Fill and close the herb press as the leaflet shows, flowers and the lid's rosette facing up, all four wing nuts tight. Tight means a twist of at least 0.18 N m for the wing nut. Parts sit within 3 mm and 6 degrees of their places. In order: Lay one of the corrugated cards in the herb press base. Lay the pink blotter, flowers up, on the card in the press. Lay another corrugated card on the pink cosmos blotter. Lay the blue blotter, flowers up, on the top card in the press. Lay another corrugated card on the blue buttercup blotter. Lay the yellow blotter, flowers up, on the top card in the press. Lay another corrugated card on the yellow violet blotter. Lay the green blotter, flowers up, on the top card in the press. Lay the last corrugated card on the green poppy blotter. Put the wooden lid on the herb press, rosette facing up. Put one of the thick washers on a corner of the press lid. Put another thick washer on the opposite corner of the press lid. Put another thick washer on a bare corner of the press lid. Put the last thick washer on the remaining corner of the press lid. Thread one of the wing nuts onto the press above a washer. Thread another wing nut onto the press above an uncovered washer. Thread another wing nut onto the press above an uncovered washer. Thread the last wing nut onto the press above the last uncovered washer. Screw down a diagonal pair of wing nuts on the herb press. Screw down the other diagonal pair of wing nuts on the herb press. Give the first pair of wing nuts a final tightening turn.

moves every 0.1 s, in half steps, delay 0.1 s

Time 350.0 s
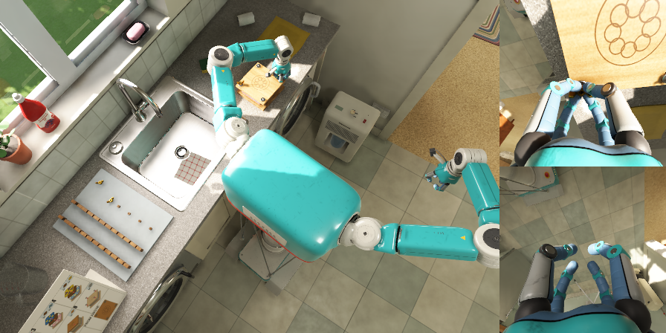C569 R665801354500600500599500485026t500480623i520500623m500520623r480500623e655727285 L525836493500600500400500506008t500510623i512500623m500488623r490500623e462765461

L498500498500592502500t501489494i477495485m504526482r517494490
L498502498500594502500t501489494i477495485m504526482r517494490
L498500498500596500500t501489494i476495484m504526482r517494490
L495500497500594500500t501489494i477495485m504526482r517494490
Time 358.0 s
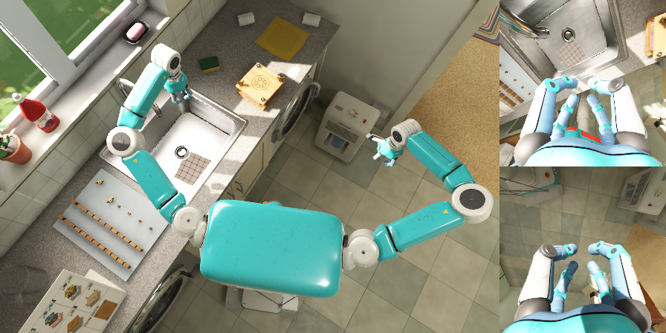C569 R617801378500600500591500541026t500480623i520500623m500520623r480500623e647727313 L424765419499600500522500598025t500519623i519500623m500481623r481500623e396736363

B472514585
B477515577
L500500504 B482516567
B487517557
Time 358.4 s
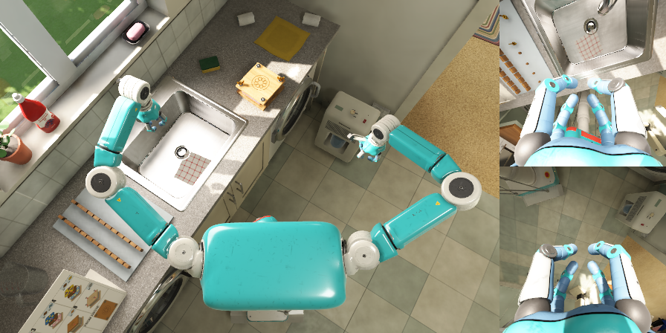C569 R604801381500600500585500553026t500480623i520500623m500520623r480500623e641727322 L407765396500600500509500600025t500519623i519500623m500481623r481500623e386736331

R503498499 L503498502 B493518546
R500498500500502500500 L501498503
R499498502 L500500504500502500500
R502500501
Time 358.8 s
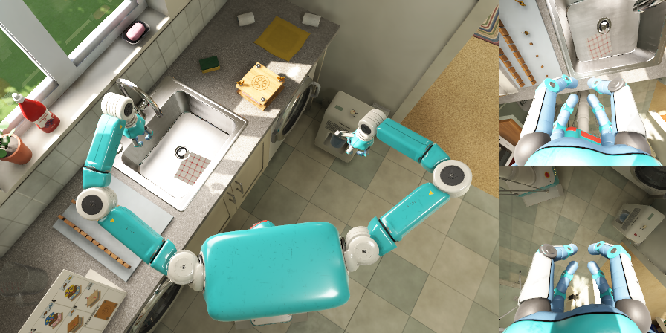C569 R593801387500600500579500562026t500480623i520500623m500520623r480500623e637727331 L396765381500600500498500600025t500519623i519500623m500481623r481500623e382736315

L506496499
R503496492
R501496496
hold
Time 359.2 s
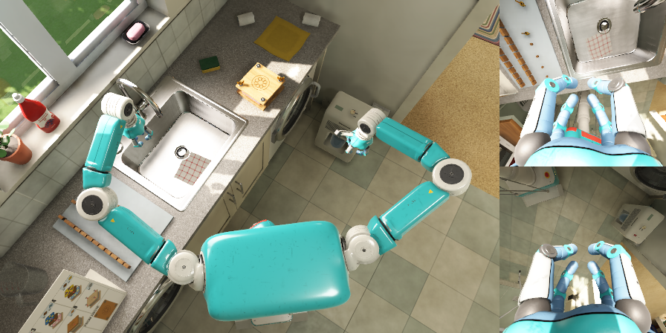C569 R593801387500600500579500562026t500480623i520500623m500520623r480500623e636728332 L396765381499600500499500600025t500519623i519500623m500481623r481500623e382736314

hold
hold
hold
L488512489e490500486 B500500500
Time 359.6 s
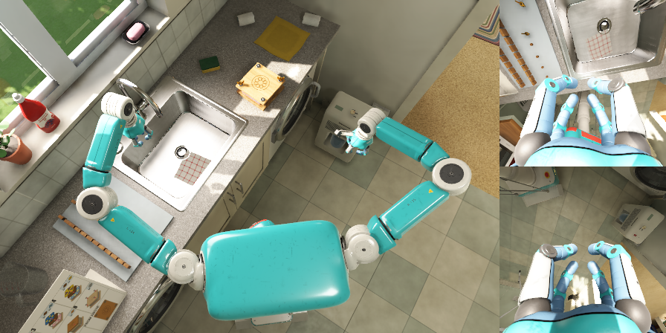C569 R593801387500600500579500562026t500480623i520500623m500520623r480500623e637728332 L396766381499600500499500600025t500519623i519500623m500481623r481500623e382736314

L475530483e481500471
L455552470
L442568461
L432580457
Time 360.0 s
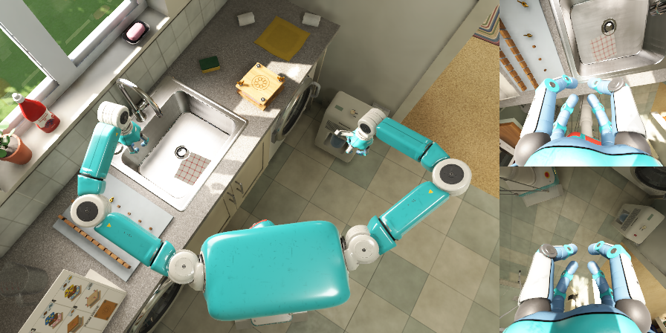C569 R594801387500600500579500562026t500480623i520500623m500520623r480500623e637728332 L389774377499600500499500600025t500519623i519500623m500481623r481500623e378737309

L431584456
L430586453
L430586453
L430586453
